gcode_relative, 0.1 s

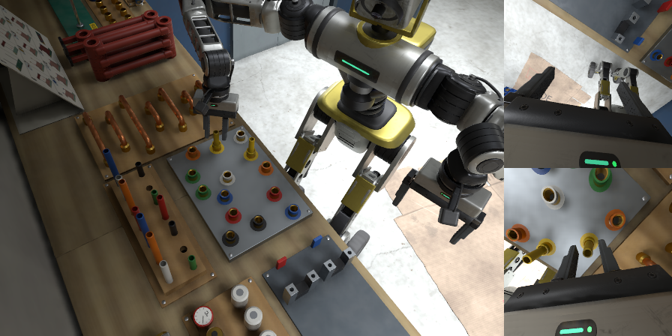R 348 -234 882, 18 12 -98, 56 -83 0, 36. L 320 310 1043, 0 0 -100, 0 -100 0, 110. Base. Camera 827 283 1682, -46 -37 -81, -66 75 4

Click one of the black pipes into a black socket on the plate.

T1 G91 G1 X3.1 Y-1.2 Z16.6 A0.0 B0.0 C-0.8 S36.0
